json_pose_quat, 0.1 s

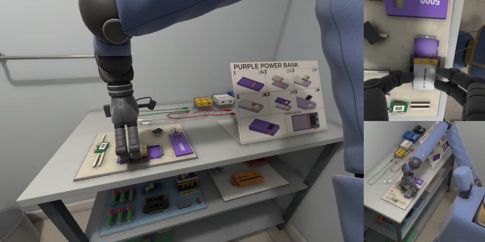R 505 41 30, -6 -1 -100, -100 -1 6, 43, tips 0 -33 159, 15 33 160, -15 33 160. Base. Head -14 28. Camera 142 -25 314, 86 -21 -47, -24 -97 0
{"arm": {"position": [0.505, 0.041, 0.030], "rotation": [0.025, 0.710, -0.703, -0.019], "gripper": 0.043, "thumb": [0.000, -0.033, 0.159], "index": [0.015, 0.033, 0.160], "middle": [-0.015, 0.033, 0.160]}, "base": [0.000, 0.000, 0.000], "head": [-0.244, 0.488]}

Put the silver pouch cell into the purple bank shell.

{"arm": {"position": [0.505, 0.041, 0.028], "rotation": [0.019, 0.710, -0.703, -0.018], "gripper": 0.028, "thumb": [0.000, -0.026, 0.157], "index": [0.015, 0.028, 0.159], "middle": [-0.015, 0.027, 0.159]}}
